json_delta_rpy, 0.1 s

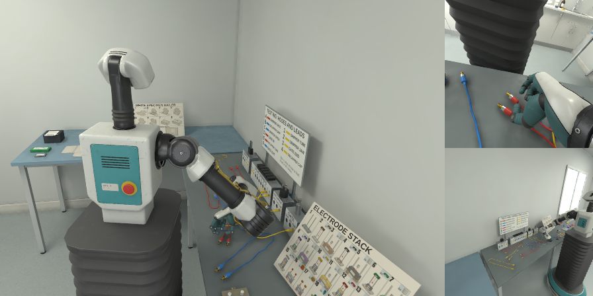R 185 -320 26, -42 -2 -91, -4 100 0, 14, tips 17 27 107, 17 67 108, 6 44 74, -10 40 66, -21 39 59. Base. Camera -843 -334 846, 93 3 -37, 4 -100 4

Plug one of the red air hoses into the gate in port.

{"arm": {"position": {"x": -1.6, "y": 0.4, "z": -7.3}, "grip": 0.15}}
